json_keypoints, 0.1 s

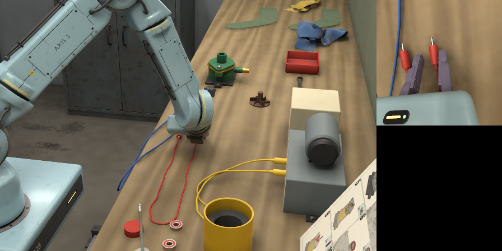R 435 405 875, -3 68 -73, 100 4 0, 26. Base. Camera 646 -799 1551, -18 87 -47, 98 20 0
{"arm": {"points": [438.5, 323.0, 962.9, 412.2, 403.9, 875.1, 458.5, 405.8, 875.2]}, "base": [0.0, 0.0, 0.000]}

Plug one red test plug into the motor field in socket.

{"arm": {"points": [438.0, 323.4, 962.8, 411.7, 404.3, 875.1, 457.9, 406.3, 875.3]}, "base": [0.1, -0.1, 0.000]}
